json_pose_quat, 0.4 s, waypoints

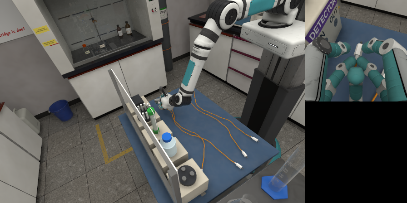R 707 -50 67, 40 -69 -60, -77 10 -63, 23, tips 0 -28 146, 27 -9 147, 5 7 147, 12 -17 93, -7 -3 147. Base. Camera 799 718 775, -4 -75 -66, -96 20 -18
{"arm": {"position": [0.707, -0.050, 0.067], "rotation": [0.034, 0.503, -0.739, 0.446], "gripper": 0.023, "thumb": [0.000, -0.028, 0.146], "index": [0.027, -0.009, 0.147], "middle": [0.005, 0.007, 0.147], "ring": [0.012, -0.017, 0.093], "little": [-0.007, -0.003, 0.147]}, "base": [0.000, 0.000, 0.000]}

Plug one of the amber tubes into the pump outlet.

{"arm": {"position": [0.672, 0.030, 0.094], "rotation": [-0.002, 0.632, -0.622, 0.462], "gripper": 0.008, "middle": [-0.002, 0.001, 0.143], "little": [-0.001, 0.001, 0.143]}}
